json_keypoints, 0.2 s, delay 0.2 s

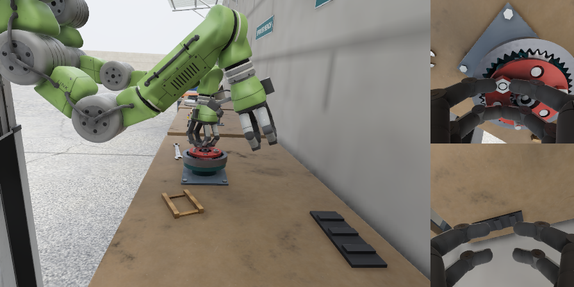R 547 -352 198, 40 -13 -91, 48 87 8, 25, tips 18 -21 131, 18 21 130, -18 20 131, -18 -20 131. L 502 19 87, -9 -5 -99, 44 -90 0, 11, tips 18 14 130, 18 -13 130, -18 -6 130, -18 6 130. Base. Camera 257 -848 346, 31 91 -26, 95 -31 5
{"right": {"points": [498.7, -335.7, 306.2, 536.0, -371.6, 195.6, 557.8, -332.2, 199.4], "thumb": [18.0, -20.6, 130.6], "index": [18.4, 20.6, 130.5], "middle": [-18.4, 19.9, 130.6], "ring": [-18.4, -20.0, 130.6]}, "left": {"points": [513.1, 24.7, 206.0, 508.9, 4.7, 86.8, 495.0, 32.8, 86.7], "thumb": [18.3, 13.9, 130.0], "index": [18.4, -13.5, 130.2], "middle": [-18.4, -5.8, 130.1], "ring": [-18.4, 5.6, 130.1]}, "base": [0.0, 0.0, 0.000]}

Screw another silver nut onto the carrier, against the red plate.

{"right": {"points": [498.9, -335.8, 306.1, 536.2, -371.7, 195.5, 558.0, -332.2, 199.2], "thumb": [18.0, -20.5, 130.6], "index": [18.4, 21.2, 130.4], "middle": [-18.4, 20.1, 130.7], "ring": [-18.4, -20.2, 130.4]}, "left": {"points": [513.6, 29.9, 205.2, 497.6, 27.0, 85.9, 507.0, 44.6, 85.9], "thumb": [18.3, 11.9, 129.0], "index": [18.4, -9.5, 128.2], "middle": [-18.4, -2.8, 128.1], "ring": [-18.4, 2.6, 128.2]}}
